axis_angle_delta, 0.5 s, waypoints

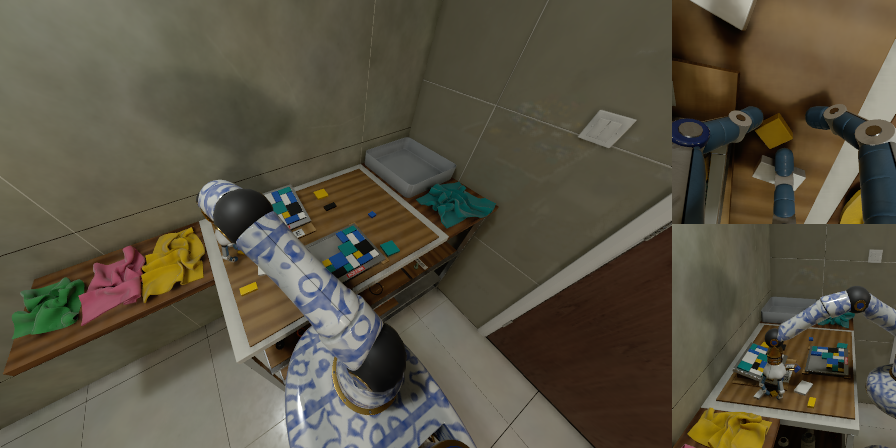R 602 177 33, 1 -1 -100, 30 95 0, 42, tips 0 -29 147, 25 15 147, -25 15 147. Base. Head -30 48. Camera 9 112 710, 58 -34 -74, -50 -87 0

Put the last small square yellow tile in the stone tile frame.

position: 0.0 0.1 -0.9; rotation: 0.37 -0.87 -0.32 0.1; gripper: 3.5; thumb: 0.0 0.6 0.0; index: -0.5 -0.3 0.0; middle: 0.5 -0.4 -0.1
head: 0.2 0.0
